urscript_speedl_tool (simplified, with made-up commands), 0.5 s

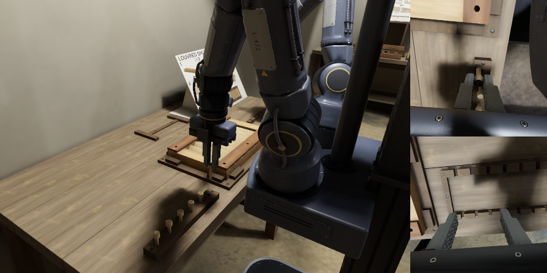R 276 374 1194, 0 100 0, 54 0 84, 60. L 26 409 675, 0 100 -1, 84 0 -55, 13. Base. Camera 1338, 1 44 90, 100 -2 0

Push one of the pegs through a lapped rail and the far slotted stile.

right: speedl(in_tool([0.000, 0.000, 0.000, 0.00, 0.00, 0.00]), a=5)
right: rq_move(117)
left: speedl(in_tool([0.215, -0.103, -0.022, 0.00, 0.00, 0.00]), a=5)
left: rq_move(254)
set_base([0.000, 0.000, 0.000])
